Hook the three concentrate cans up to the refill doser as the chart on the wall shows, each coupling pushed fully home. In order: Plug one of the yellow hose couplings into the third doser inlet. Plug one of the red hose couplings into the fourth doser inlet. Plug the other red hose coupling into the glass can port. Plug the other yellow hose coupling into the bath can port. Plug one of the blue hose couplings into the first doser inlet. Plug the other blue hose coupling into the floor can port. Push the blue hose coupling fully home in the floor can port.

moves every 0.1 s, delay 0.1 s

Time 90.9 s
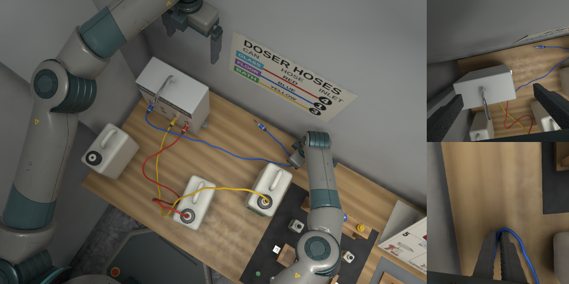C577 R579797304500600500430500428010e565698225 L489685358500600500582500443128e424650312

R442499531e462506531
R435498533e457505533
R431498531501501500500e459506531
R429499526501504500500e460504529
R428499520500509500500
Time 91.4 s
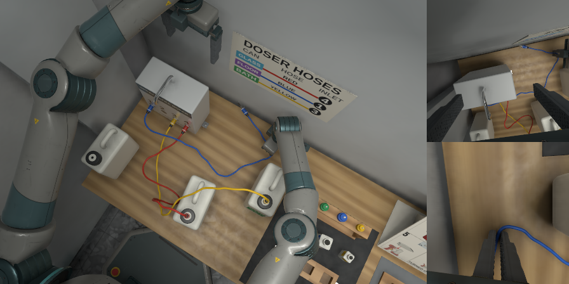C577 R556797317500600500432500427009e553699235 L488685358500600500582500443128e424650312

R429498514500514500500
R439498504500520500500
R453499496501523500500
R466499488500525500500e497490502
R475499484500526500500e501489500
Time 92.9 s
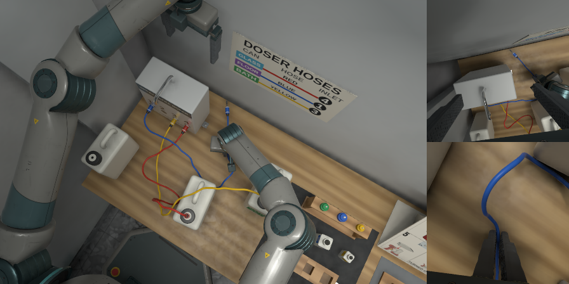C577 R516797308501600501401501514009e546687240 L488685358500600500582500443128e424650312

R490499491499526500500
R491499493499526500500
R492499496500526500500e493497504
R494499498500527500500
R495498500500527501500
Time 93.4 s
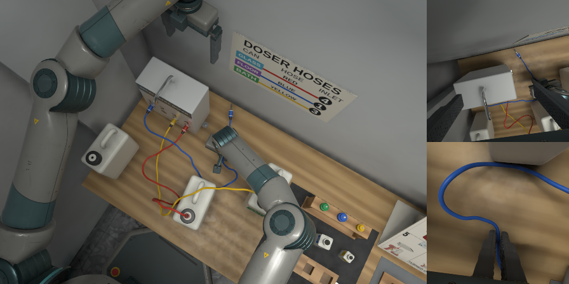C577 R512798305501600500413501549009e546685241 L488685358500600500582500443128e424650312

R496499501500526501500e499510501
R498499502500525500500e500512500
R498499502500524500500
R498499501500520500500
R498499500500515500500
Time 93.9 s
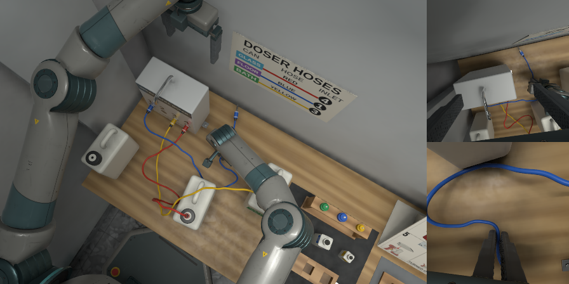C577 R511797307501600500435501576009e545686241 L488685358500600500582500443128e424650312

hold
hold
hold
hold
hold
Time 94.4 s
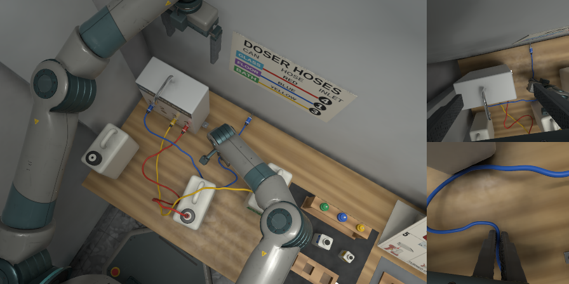C577 R511797307501600499443501582009e544686241 L488685358500600500582500443128e424650312

hold
R497499497500503500500
R494499495500506500500
R489499492500511500500
R486499490500516500500
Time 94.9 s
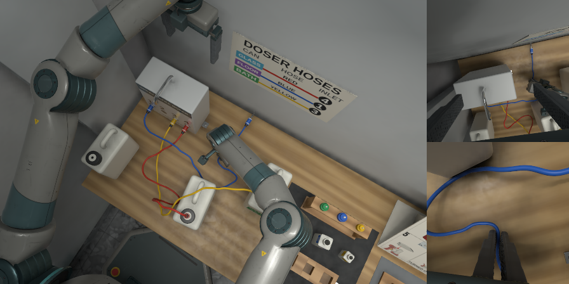C577 R510797306501600499446501584009e544686242 L488685358500600500582500443128e424650312

R487499491501519500500
R491499494501521500500
R502499500500523500500e496499502
R513499507500525500500
R526498514500526500500
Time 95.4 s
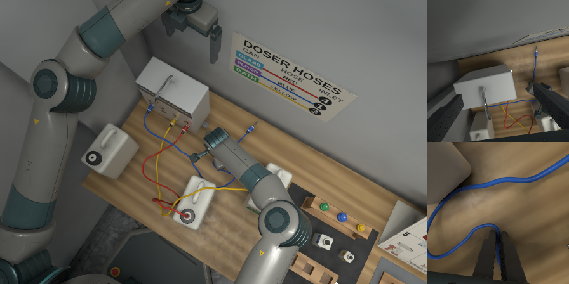C577 R507797304501600499471501596010e543684242 L488685358500600500582500443128e424650312

R535499519500526500500
R546499524500525500500
R555499528501524500500
R563499526501523500500e501526500
R569499522501521500500e500526500
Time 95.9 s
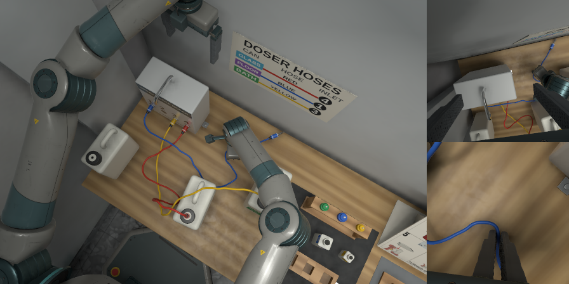C577 R523797314500600499506501600009e544689242 L488685358500600500582500443128e424650312

R572499511501518500500e505522497
R573499500501516500500
R571499490501512499500
R567499483500509499500
R561499479500506499500
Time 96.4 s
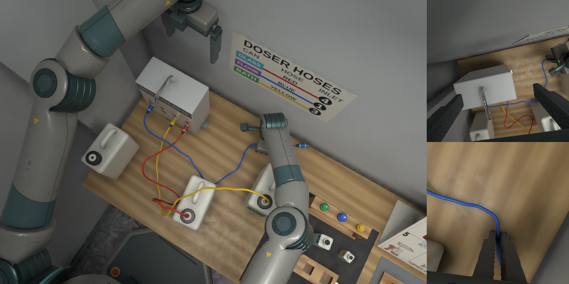C577 R551797317500600499529501596009e548695239 L488685358500600500582500443128e423650312

R554499477500504500500e521505483
R548498476e520502483
R543498475
R541498475
R539499474
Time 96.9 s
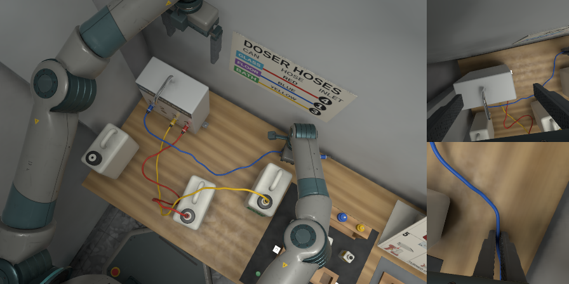C577 R572797308500600499533501594009e558696231 L489685358500600500582500443128e424650312

R539499475
R537499476
R533499479
R526499482
R516499488
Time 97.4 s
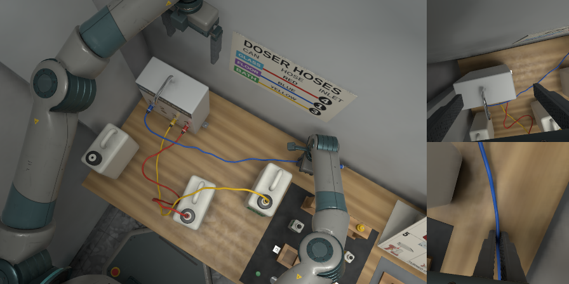C577 R587797299500600499533501594009e566696224 L489685358500600500582500443128e423650313

hold
R503498497
hold
hold
hold
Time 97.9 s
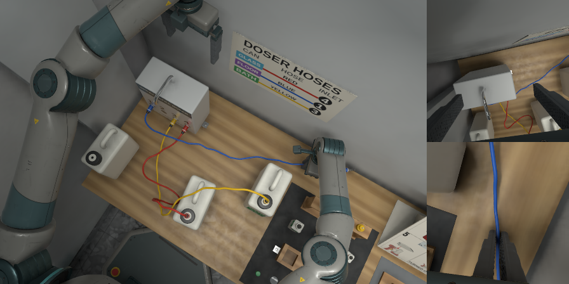C577 R590797297500600499533501594009e568697222 L489685358500600500582500443128e423650313

hold
hold
hold
hold
hold
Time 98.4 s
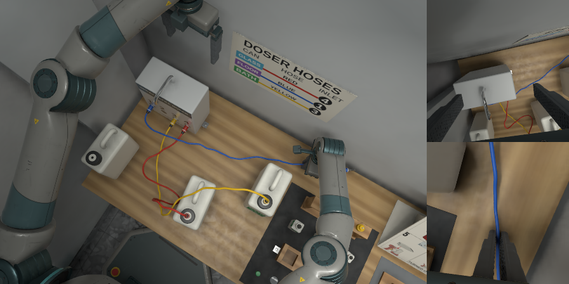C577 R590797297500600499533501594009e568697222 L489685358500600500582500443128e423650313

hold
hold
hold
hold
hold
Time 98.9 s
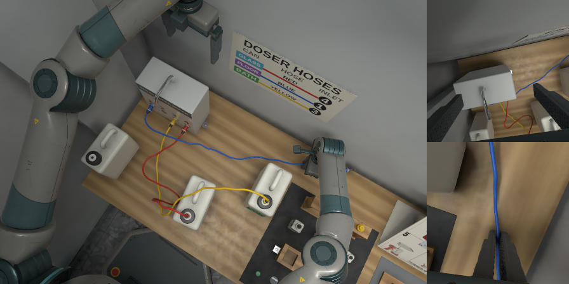C577 R590797297500600499533501594009e568697222 L489685358500600500582500443128e423650313

hold
hold
hold
R499499498
R501499497500501499504
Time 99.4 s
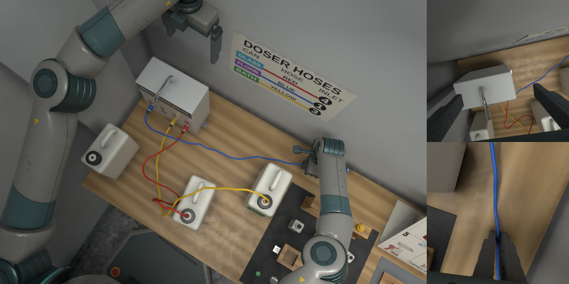C577 R590797297500600499533501594009e568697222 L489685358500600500582500443128e423650313

R507499494e498502502
R514498490e500501499
R521498485500500498500e505504495
R527498482e507508491
R530499479499500498500e507512490
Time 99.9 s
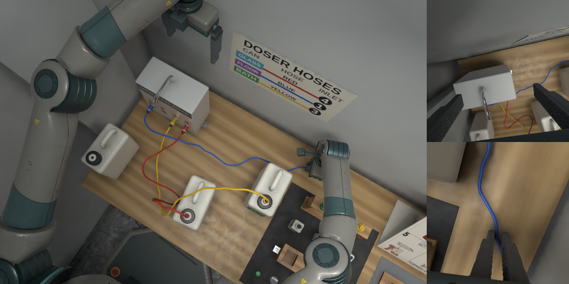C577 R595797295501600499533501594013e569696220 L489685358500600500582500443128e424650312

R531499479499500498500
R532499479499500497500
R532498479
R532498480499500497500
R530499480
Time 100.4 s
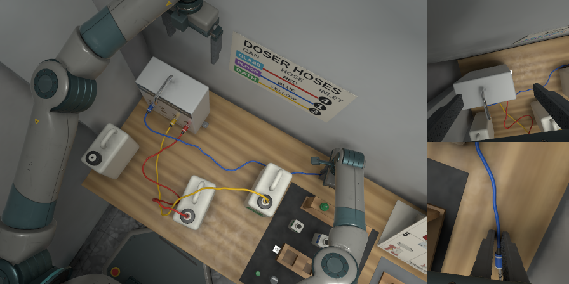C577 R608797287504600498533501594013e574698215 L489685358500600500582500443128e424650312

R526499482499500498500
R519499486500500498500
R512498491
hold
hold
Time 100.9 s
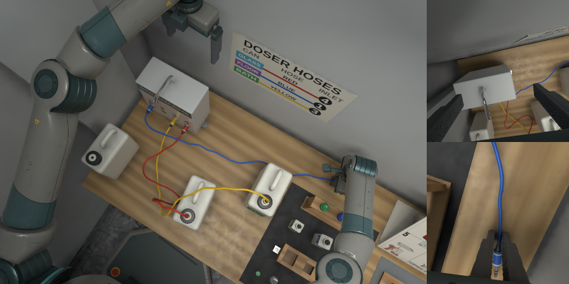C577 R617797282506600497533501594013e576699212 L489685358500600500582500443128e424650312

hold
hold
hold
hold
R501499498499500498513
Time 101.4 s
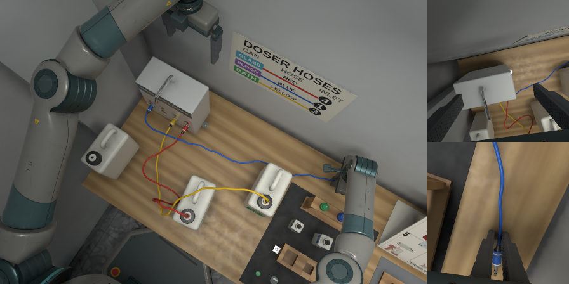C577 R617797282506600497534500594013e576699211 L489685358500600500582500443128e424650312

R503498497498500496500
R507498496497499493500
R510497496497499490500
R512498495497499489500
R512498495496500488500
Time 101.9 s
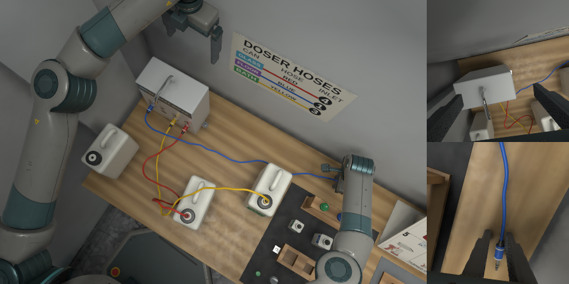C577 R620797281514599494533501594026e576698212 L489685358500600500582500443128e424650312

R512498495496500488500
R512497496496500488500e493508507
R511497496497499489500
R507497497497499492500
R505497498
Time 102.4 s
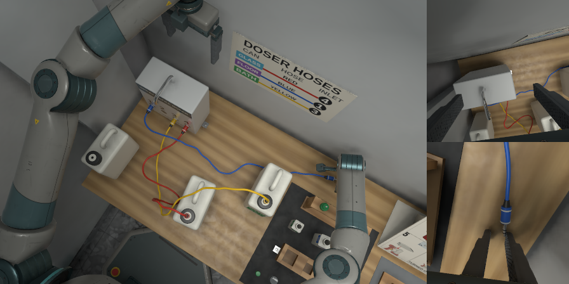C577 R625797280529595490532500595026e575698214 L489685358500600500582500443128e424650312

R501498499499500497500
hold
hold
hold
hold
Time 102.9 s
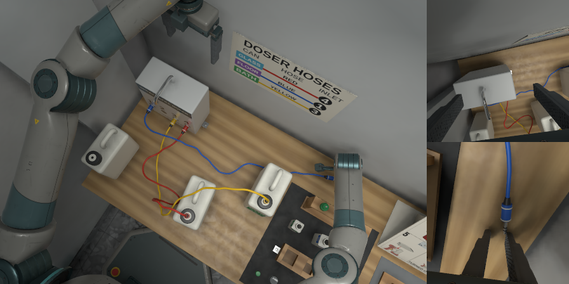C577 R626797280533594488532501595026e574698214 L489685358500600500582500443128e424650312

R496498501500500500518
R492498505501501501500
R486499508
R481499510501501502500
R476499509501502503500
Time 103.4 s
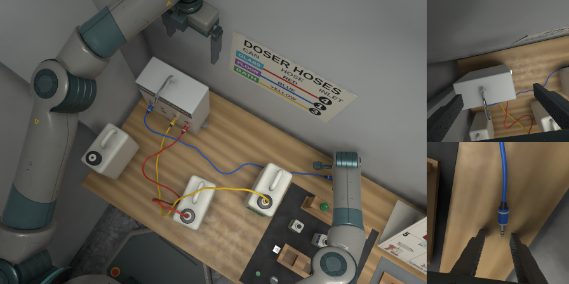C577 R623796282532594489533500594044e573698215 L489685358500600500582500443128e424650312

R472499508501502503500
R473499506501502503500
R477498505501501502500
R485498503501501502500
hold
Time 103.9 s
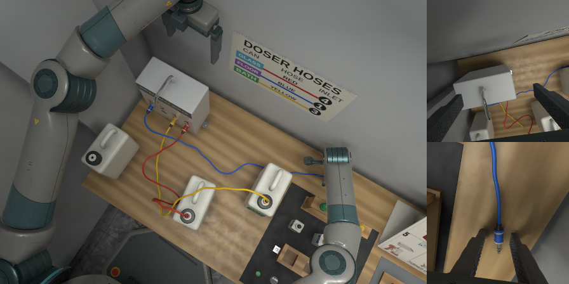C577 R614797285528595489535500594044e573697216 L489685358500600500582500443128e424650312

hold
hold
hold
R499499499500500500460
R499498499500500500460
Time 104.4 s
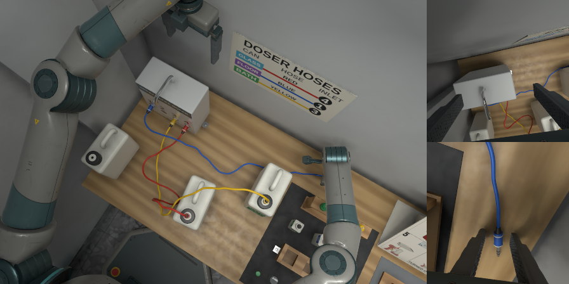C577 R613797285527596490535500594044e573697216 L489685358500600500582500443128e424650312

R499498499500500500460
R499498499500500500485
hold
hold
R497492500501501500500
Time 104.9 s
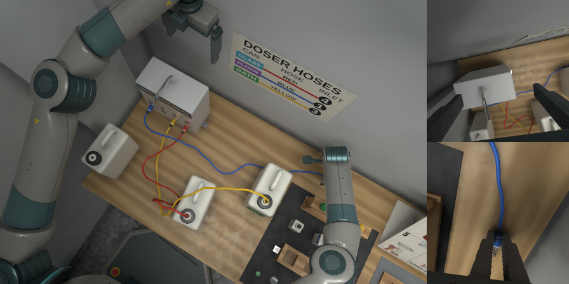C577 R613796285527596489535500594015e572697217 L489685358500600500582500443128e424650312

R495482502502502501500
R488466505504504504500
R480453509505505508500
R466446511507505513500e507471492 Le507500498
R454445514508504518500e507471490
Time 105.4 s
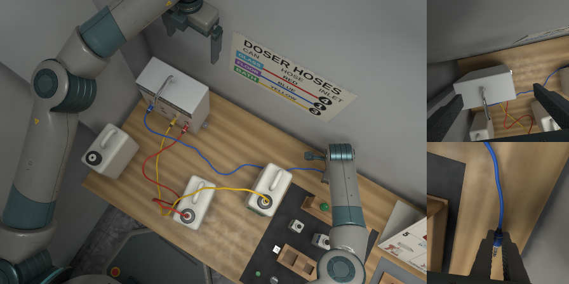C577 R609786288522597493539498592015e575692214 L489685358500600500582500443128e423650312

R444447516509502521500
R440448516509501523500
R437449517509501524500
R437449516509501524500
R435451516509501524500e504494492
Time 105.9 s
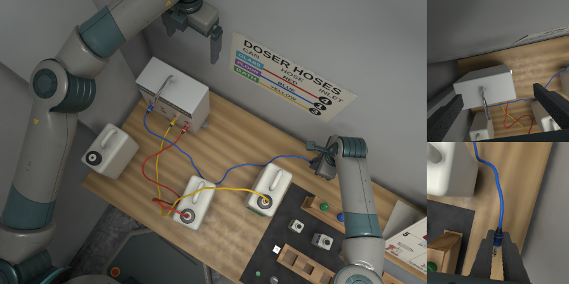C577 R587766294494600504543499590015e579681208 L489685358500600500582500443128e423650312

R433452515510501525500e504495494
R430455515510501525500
R428457515510500525500
R426461513510500525500
R425464513510500525500
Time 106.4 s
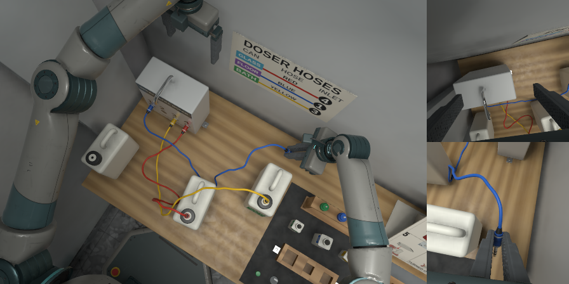C577 R560748301463591517544501590015e581678204 L489685358500600500582500443128e424650312

R423468511511500524500e504517497
R422472511511500524500e503521498
R421475509511499524500e502525499
R421478508510499524500
R420481507510499523500
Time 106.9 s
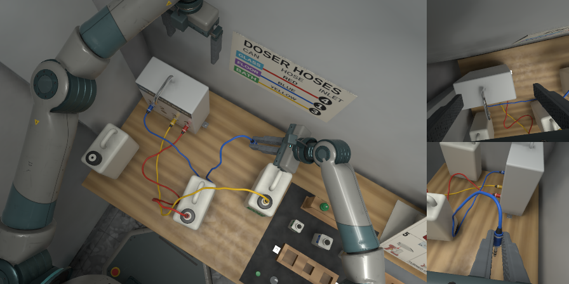C577 R530736306437572528543502590015e583684201 L489685358500600500582500443128e424650312

R420482506510500522500
R420483504510500520500
R421483502509500519500e492531510
R422484500508500517500
R423485498507501515500
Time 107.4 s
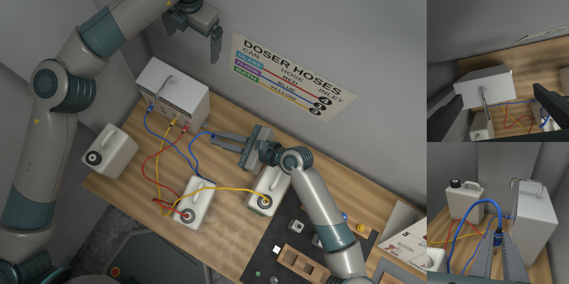C577 R499730308420548536542502591015e582696203 L489685358500600500582500443128e423650312

R423487496506501513500
R424488494506501511500
R424490492505502509500
R424490490504502507500
R425491488503502505500e479481531
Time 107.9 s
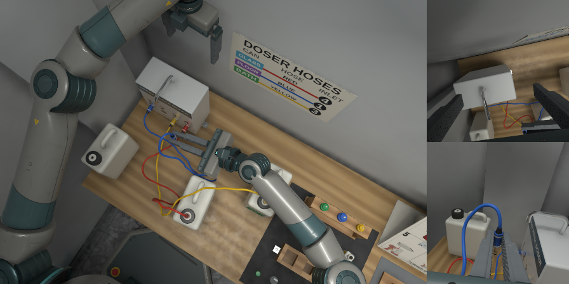C577 R468725307414532540543501590015e577702209 L489685358500600500582500443128e424650312

R425492487502502503500e474461537
R425494485501503502500
R426495484500503501500
R427496483500503500500
R428496483500503499500
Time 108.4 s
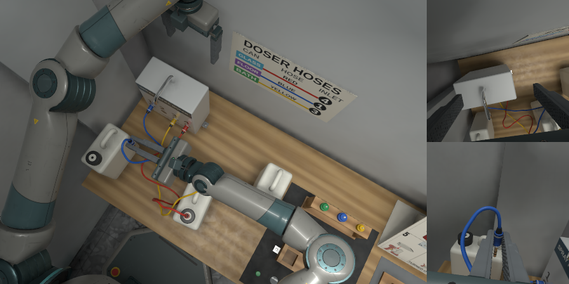C577 R438723302414527544546501589015e566684225 L488685358500600500582500443128e423650312

R429496483501504498500
R431499484501504498500
R438507485501504498500
R448516487500503499500
R466522491
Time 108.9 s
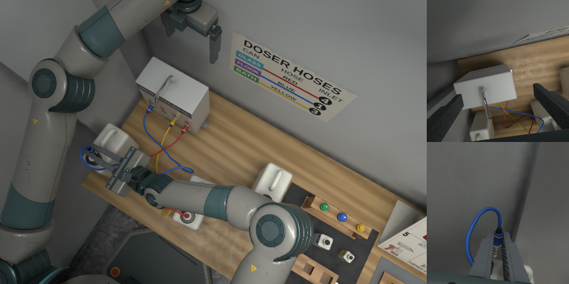C577 R410723296417528548550500587015e535655241 L488685358500600500582500443128e424650312

R482523495
R494516497500501500500
hold
hold
hold
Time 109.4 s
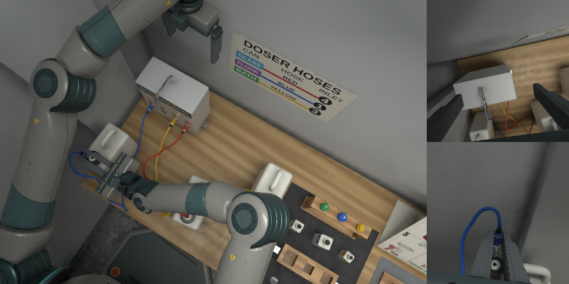C577 R404730295418528549551500586015e524657246 L489685358500600500582500443128e424650312

R499499498
hold
hold
hold
hold
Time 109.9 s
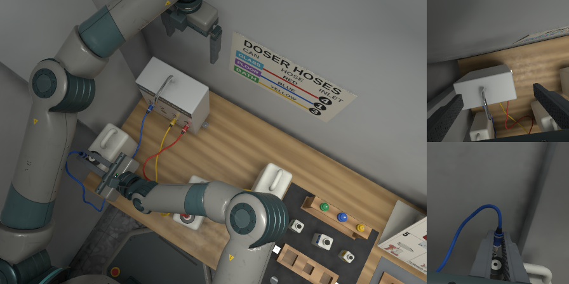C577 R404730295418529549551500586015e523657246 L488685358500600500582500443128e424650312

R501499498
hold
hold
R502504500501500501500
R503509501
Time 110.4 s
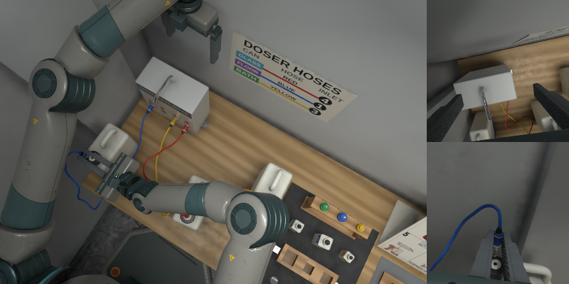C577 R404730294418529549551500586015e524657246 L488685358500600500582500443128e424650312

R503514501
R502516500
R501517499e502521504
R500517499e501520504
R500517499e502518503
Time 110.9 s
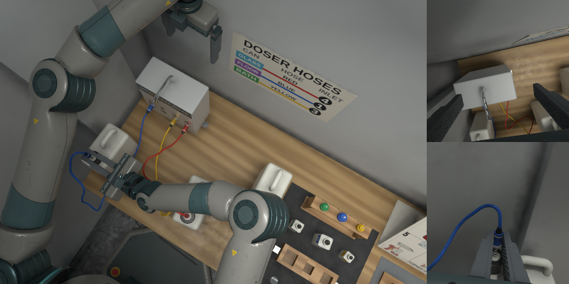C577 R405736295417527549551500586015e525664247 L488685358500600500582500443128e424650312

R501517499e502519503
R501519499500500500500e502520503
R501520499e501519503
R500521499e500518503
R500524499e499516503
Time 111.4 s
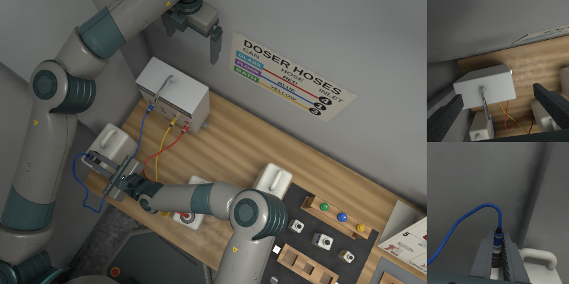C577 R405741295417525550551500586015e526671249 L489685357500600500582500443128e424650312

Re499512502
R501513499
R501506499
R501498499
R501497499
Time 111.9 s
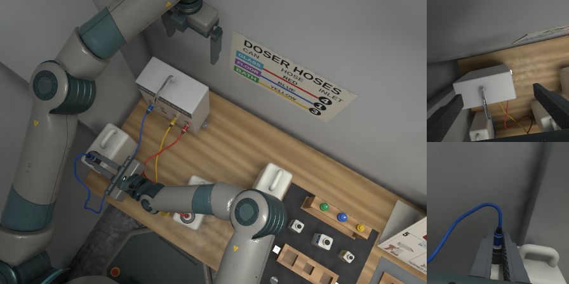C577 R405743295417524550551499586015e526675249 L488685357500600500582500443128e424650312

hold
R501496498
hold
hold
hold
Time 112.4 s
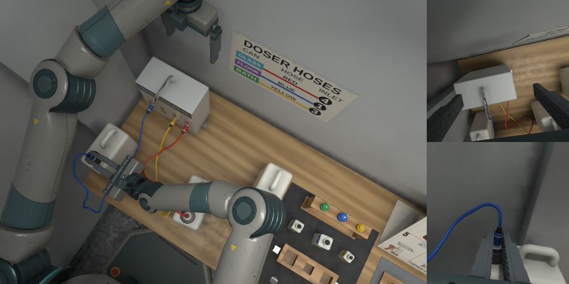C577 R405743295417527549551500586015e525671249 L488685358500600500582500443128e424650312

R501496498500500500511
hold
hold
hold
R500500499
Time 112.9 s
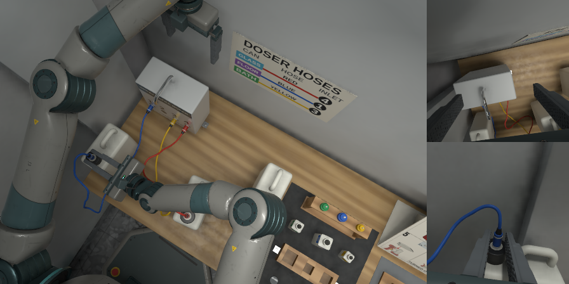C577 R405742295417527549551500586026e525671249 L489685358500600500582500443128e424650312

hold
hold
hold
R501499497
R502498497
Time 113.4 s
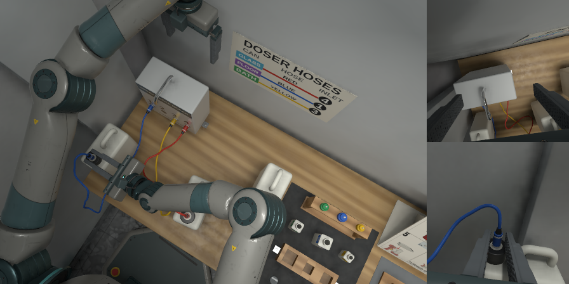C577 R405742295417527549551500586026e525671249 L488685358500600500582500443128e424650312

hold
hold
R500499498
hold
hold
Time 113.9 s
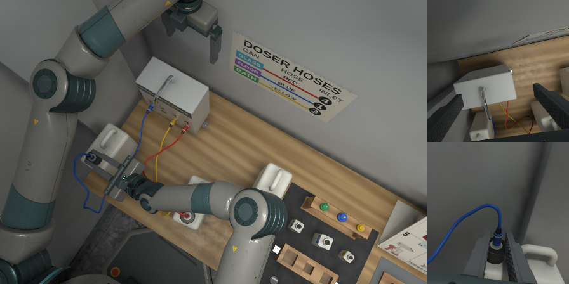C577 R405742295417527549551500586026e526670248 L488685358500600500582500443128e424650312

hold
R500499498501500500474
hold
hold
hold
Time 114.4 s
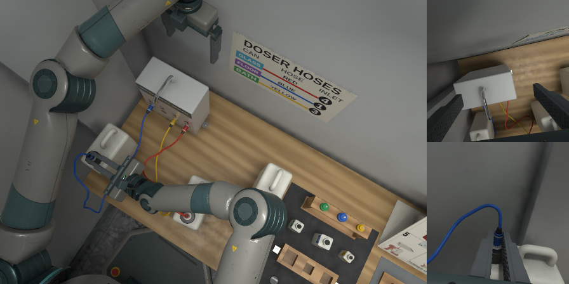C577 R405742295417527549551499586015e526671249 L488685358500600500582500443128e424650312

hold
hold
R500503498e499505501
R500508498
R500512498
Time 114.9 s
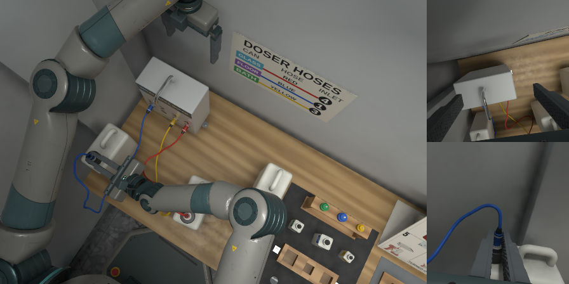C577 R405742295417526550551499586015e526671249 L488685358500600500582500443128e424650312

R500516499
R500517499
R500515499
R500507499
R500499498
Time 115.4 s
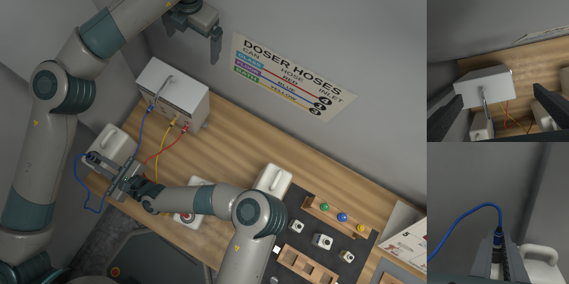C577 R405743295416522550551499586015e527676249 L489685357500600500582500443128e424650312

R500497498
hold
hold
hold
hold
